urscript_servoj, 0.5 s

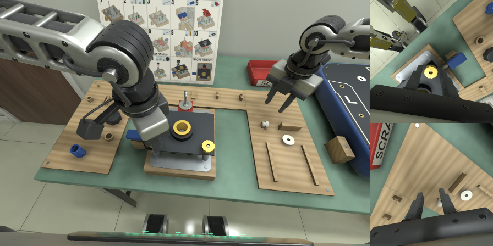R joints 99 52 -113 98 -87 73 92, 456 -269 55, 0 0 -100, -74 -68 0, 36. L joints 99 33 -100 131 -88 81 41, 292 82 109, 0 0 -100, 83 56 0, 41. Torso joints 379. Base. Head 2 55. Camera 112 2 433, 57 2 -82, 3 -100 0
servoj([1.7220, 0.9132, -1.9770, 1.7132, -1.5193, 1.2797, 1.6011]) # right
rq_move(171) # right
servoj([1.7216, 0.5738, -1.7442, 2.2829, -1.5322, 1.4176, 0.7156]) # left
rq_move(161) # left
set_torso([0.379])
set_base([0.000, 0.000, 0.0000])
set_head([0.0281, 0.9600])

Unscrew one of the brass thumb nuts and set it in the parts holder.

servoj([1.7264, 0.9144, -1.9755, 1.7149, -1.5169, 1.2841, 1.6006]) # right
servoj([1.7141, 0.5755, -1.7291, 2.2827, -1.5296, 1.4298, -0.4137]) # left
set_torso([0.377])
set_head([0.0302, 0.9584])
